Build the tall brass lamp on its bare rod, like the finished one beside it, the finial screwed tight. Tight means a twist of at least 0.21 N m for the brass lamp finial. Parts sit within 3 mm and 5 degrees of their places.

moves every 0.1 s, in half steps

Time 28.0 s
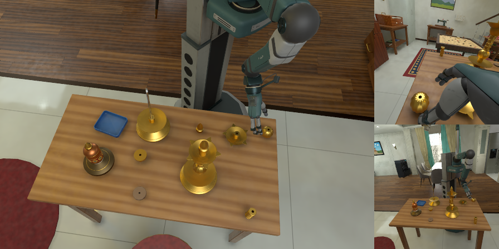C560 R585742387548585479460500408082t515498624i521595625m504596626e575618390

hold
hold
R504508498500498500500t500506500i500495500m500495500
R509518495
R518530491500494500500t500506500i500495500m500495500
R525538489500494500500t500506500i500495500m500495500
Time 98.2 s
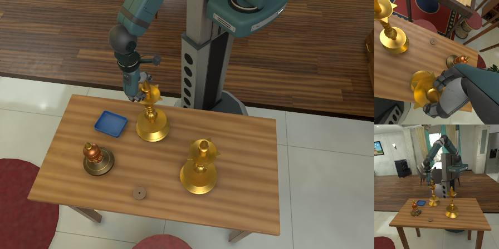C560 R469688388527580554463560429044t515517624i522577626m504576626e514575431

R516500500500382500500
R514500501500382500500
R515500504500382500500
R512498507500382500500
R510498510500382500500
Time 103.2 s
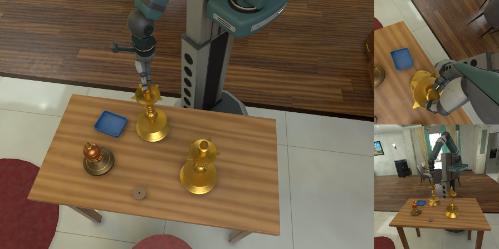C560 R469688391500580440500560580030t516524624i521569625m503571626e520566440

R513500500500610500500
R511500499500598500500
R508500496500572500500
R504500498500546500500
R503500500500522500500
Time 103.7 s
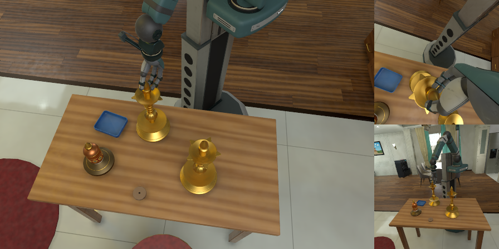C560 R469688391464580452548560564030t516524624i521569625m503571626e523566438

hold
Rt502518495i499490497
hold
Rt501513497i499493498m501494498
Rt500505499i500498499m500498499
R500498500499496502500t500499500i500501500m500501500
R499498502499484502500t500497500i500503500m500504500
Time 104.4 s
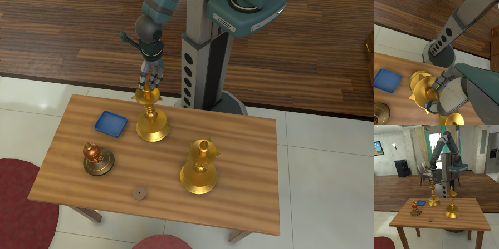C560 R470688391464580452548560564033t515522624i521570625m503571626e523566438

R496500502499470502500t500495500i500505501m500506500
R493500502500444500500t500494500i500506501
R490500502500418500500t500496500i500506501
R489500501500398500500t500498500i500502500m501501500
R486500499500386500500
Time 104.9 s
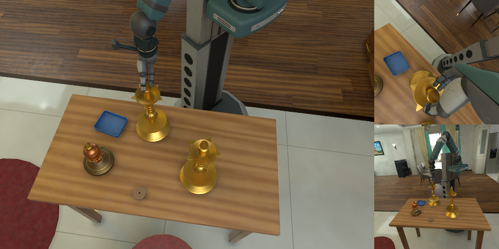C560 R469688391501580440499560580044t515517624i521577626m504576626e521566439

R485500496500382500500
R488500493500382500500
R492500491500382500500
R493500489499382502500
R495498488499380502500
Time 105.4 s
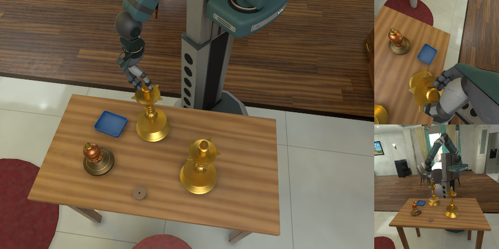C560 R468688390550580466434560546044t515517624i521576625m504576626e515570438

R497500487500380500500
R501500486500382500500
R503500487500382500500
R506500487500382500500
R509500489500382500500
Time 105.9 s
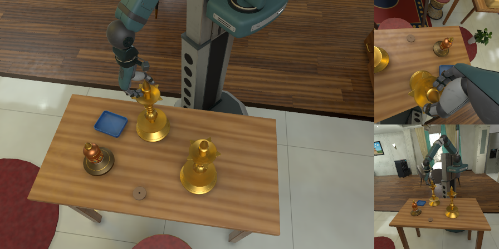C560 R468688389554580527429560465044t515517624i521576625m504576626e513574433

R510500490500382500500
R514500493500382500500
R514500496500382500500
R516498500500382500500
R513498503500382500500
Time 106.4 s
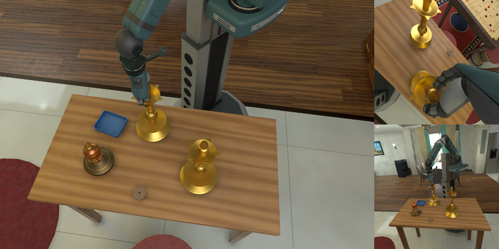C560 R470688389497580560504560420044t515517624i521576625m504576626e516575430

R513500506500382500500
R511500509500382500500
R510500510500382500500
R508500512500382500500
R505500512500380500500
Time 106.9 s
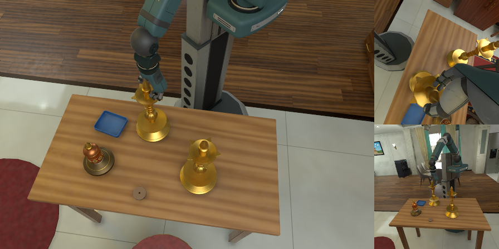C560 R470688390446580526571560464044t515517624i521576625m504576626e521570431

R501500514501380498500
R500500516501384498500
R497500513500392500500
R497500510500402500500
R496500507500428500500
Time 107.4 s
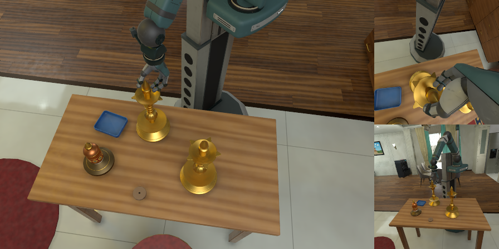C560 R470688391447580471570560538044t515517624i521576625m504576626e523567436

R496498502500454500500
R497500500500478500500
R500500500
hold
hold
Rt500505500i500495500m500494500
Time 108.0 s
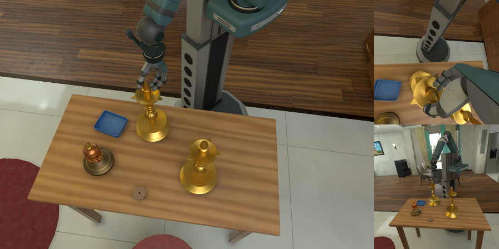C560 R470688391452580464564560548044t515517624i521576625m504576626e523566437

hold
R500500500500502500500t500505500i500495500
R500500500500504500500t500504500i500495500m500494500
R500500500500504500500t500504500i500495500m500494500
R500500500500506500500t500502499i500498499m500498499
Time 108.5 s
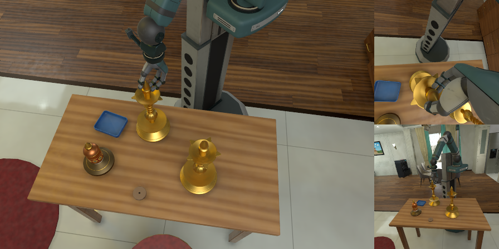C560 R470688391451580465565560546033t515522625i521569626m504570626e523566437

R500500497500516500500t500509498i500495498m500497498
R501500496500530500500t501516496i499491497m500494497
R504500493500556500500t502518496i499490498
R505500491500582500500i499490498m500492497
R503500487499602502500
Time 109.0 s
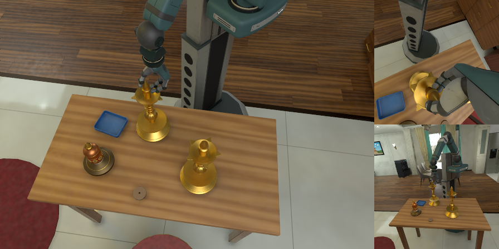C560 R470688390441580492579560511030t515524624i521569625m504571626e523567434

R501500486499612502500i499489497
R499500486499618502500
R496500486499620502500
R492500488499618502500
R490500490499618502500
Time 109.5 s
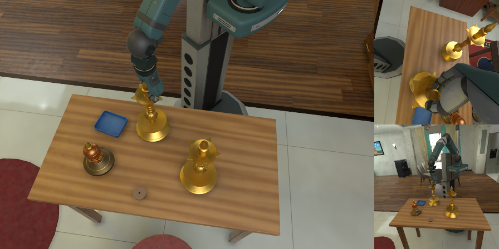C560 R470688389463580548549560437030t515524624i521569625m504571625e520572430

R488500493499618502500
R485500496500618500500
R486500499500618500500
R486500501500618500500
R486498504499618502500
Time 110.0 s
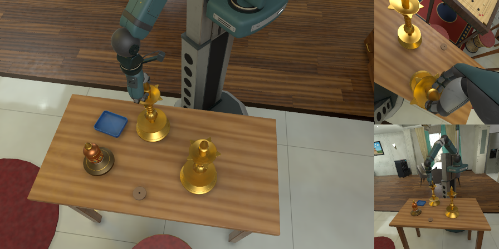C560 R469688388523580556470560426031t515524624i521569625m504571625e514575430

R486500507500618500500
R488500511500618500500
R490500512500618500500
R493500515500618500500
R497498516501618498500
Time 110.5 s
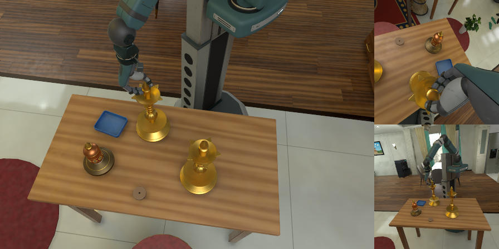C560 R468689389559580507420560490030t516524624i521569625m504571625e513574434

R500498516501618498500
R503500515500618500500
R506500515500618500500
R510500513501618498500
R511500512501618498500
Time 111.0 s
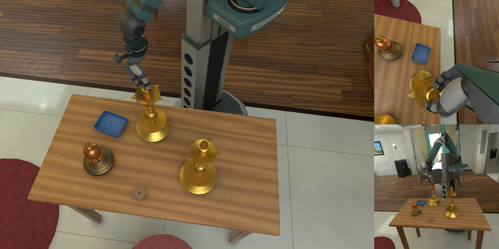C560 R468689390540580455446560559030t516524624i521569625m504571625e516569439

R514500509501618498500
R515500507501618498500
R516500503501618498500
R516500500500610500500t500516496
R513500497500596500500
